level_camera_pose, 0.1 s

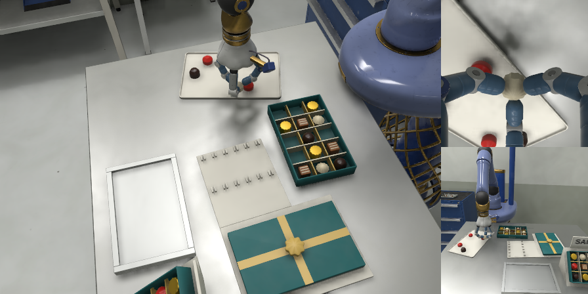R 2 711 683, -1 100 0, -95 -1 -31, 21, tips 0 -19 133, 16 9 133, -15 9 133. Camera 1657, -5 82 58, 100 6 0
R500678421499600500405499469021t500500500i500500500m500500500

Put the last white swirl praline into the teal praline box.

R508678411500600500405500470006t500509495i489493492m512493492
